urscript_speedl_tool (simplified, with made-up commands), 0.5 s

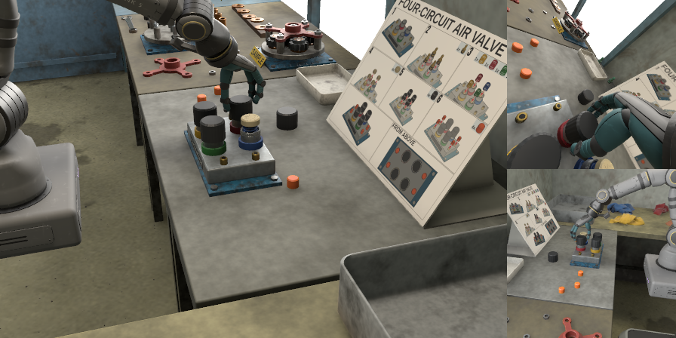R -36 460 1094, -1 100 -1, 76 1 65, 54, tips 13 6 105, 20 73 105, 5 72 105. Base. Camera 562, -1 49 87, 100 2 0

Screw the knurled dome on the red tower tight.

speedl(in_tool([0.001, 0.000, 0.000, 0.00, 0.00, -2.03]), a=5)
rq_move(82)
set_thumb([0.000, 0.000, 0.000])
set_index([0.000, 0.000, 0.000])
set_middle([0.000, 0.000, 0.000])
set_base([0.000, 0.000, 0.000])
